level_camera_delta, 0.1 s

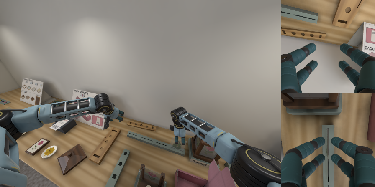R 258 576 371, 21 97 -8, -34 0 -94, 10, tips 19 -13 131, 19 14 131, -19 13 131, -19 -14 130. L -162 450 452, 6 88 47, -99 0 11, 41, tips 19 29 131, 19 -29 131, -19 -29 131, -19 29 131. Base. Head 21 30. Camera 1521, 0 51 86, 100 0 0

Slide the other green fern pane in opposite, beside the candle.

R500500500500500500493t500504500i500496500m500496500r500503500 L500500500500500500501t500500500i500500500m500499500r500500500 B500500500
